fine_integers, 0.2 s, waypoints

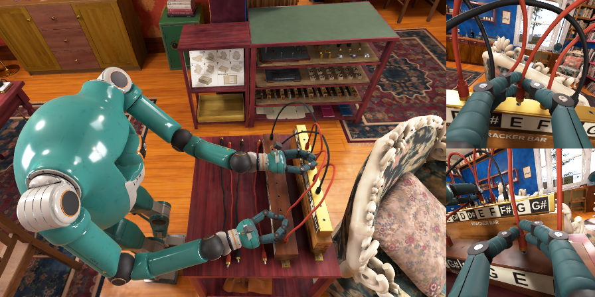R 628 -169 98, 94 33 6, 34 -93 -14, 3, tips 0 -10 145, 12 6 147, -12 15 146. L 736 3 186, 100 0 0, 0 -100 10, 2, tips 0 11 146, 12 -6 147, -12 -12 146. Base. Camera 500 -535 888, -6 65 -76, 100 2 -6
62831,-16883,9837,-19318,-1882,-20071,300,0,-991,14543,1152,584,14717,-1152,1453,14641,73615,267,18556,21710,1087,21716,227,0,1067,14570,1152,-582,14745,-1152,-1159,14609,0,0,0

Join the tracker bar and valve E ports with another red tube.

62828,-16886,9330,-19356,-1889,-20037,0,0,-468,14331,1151,-5,14449,-1151,1081,14529,73614,275,17960,21733,1090,21693,0,0,-137,14019,1152,474,14242,-1152,-431,14326,3,-1,0
